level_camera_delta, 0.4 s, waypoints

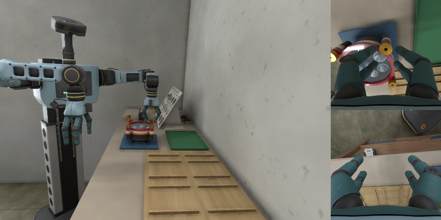R -307 260 634, 1 100 -1, -1 1 100, 87, tips 19 -52 131, 19 52 131, -19 52 131, -19 -52 131. L -69 296 1020, 0 100 0, 100 0 -8, 36, tips 19 26 131, 19 -26 131, -19 -25 131, -19 25 131. Base. Camera 422, 1 23 97, 100 -5 0

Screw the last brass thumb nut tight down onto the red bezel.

R500500501501501501501t500500500i500500500m500500500r500500500 L514501504500409500481t500493500i500509500m500508499r500493499 B500500500
